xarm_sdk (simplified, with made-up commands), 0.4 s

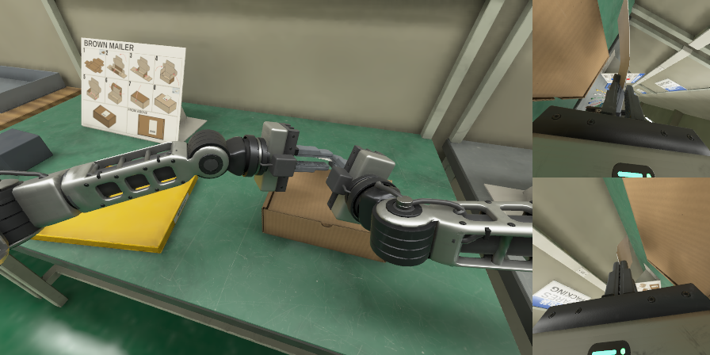R 508 -44 164, 92 28 -27, -33 23 -91, 0. L 492 -16 178, 43 -87 -24, 31 -11 95, 14. Base. Head 11 41. Camera 122 17 447, 74 15 -66, 20 -98 0
right.set_servo_cartesian([508.1, -43.6, 164.2, -106.2, 17.7, -78.3])
right.set_gripper_position(1)
left.set_servo_cartesian([492.4, -15.7, 177.6, 104.5, 12.5, 29.5])
left.set_gripper_position(108)
base.move(0.0, 0.0, 0.0)
head.move(11.5, 41.4)

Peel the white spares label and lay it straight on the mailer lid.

right.set_servo_cartesian([507.8, -43.5, 163.8, -106.2, 17.7, -78.3])
right.set_gripper_position(0)
left.set_servo_cartesian([478.3, -7.3, 182.4, 104.4, 12.5, 29.5])
